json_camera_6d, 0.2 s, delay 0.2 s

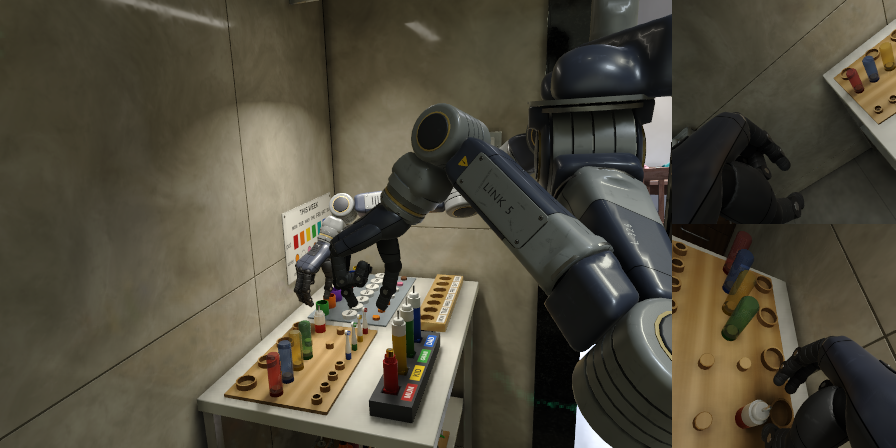R -46 185 1193, 7 97 22, -78 18 -59, 38, tips 14 20 124, 24 73 126, 6 73 125, -10 40 66, -21 39 60. L 41 100 634, 6 97 22, 93 3 -37, 14, tips 15 -27 124, 15 -67 126, 6 -44 74, -10 -40 66, -21 -39 60. Base. Camera 545, -6 -97 -23
{"right": {"position": [-0.046, 0.185, 1.193], "rotation": [0.619, 0.130, -0.775, -0.783, 0.185, -0.594], "gripper": 0.038, "thumb": [0.014, 0.020, 0.124], "index": [0.024, 0.073, 0.126], "middle": [0.006, 0.073, 0.125], "ring": [-0.010, 0.040, 0.066], "little": [-0.021, 0.039, 0.060]}, "left": {"position": [0.041, 0.100, 0.634], "rotation": [0.368, -0.230, 0.901, 0.928, 0.029, -0.372], "gripper": 0.014, "thumb": [0.015, -0.027, 0.124], "index": [0.015, -0.067, 0.126], "middle": [0.006, -0.044, 0.074], "ring": [-0.010, -0.040, 0.066], "little": [-0.021, -0.039, 0.060]}, "base": [0.000, 0.000, 0.000]}

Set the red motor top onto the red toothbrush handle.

{"right": {"position": [-0.044, 0.192, 1.196], "rotation": [0.621, 0.140, -0.771, -0.781, 0.186, -0.596], "gripper": 0.032, "thumb": [0.015, 0.024, 0.124], "index": [0.024, 0.067, 0.126], "middle": [0.006, 0.068, 0.125], "ring": [-0.010, 0.040, 0.066], "little": [-0.022, 0.039, 0.060]}, "left": {"position": [0.042, 0.100, 0.634], "rotation": [0.368, -0.230, 0.901, 0.928, 0.029, -0.372], "gripper": 0.014, "thumb": [0.015, -0.026, 0.124], "index": [0.015, -0.067, 0.126], "middle": [0.006, -0.044, 0.074], "ring": [-0.010, -0.040, 0.066], "little": [-0.021, -0.039, 0.060]}, "base": [0.000, 0.000, 0.000]}
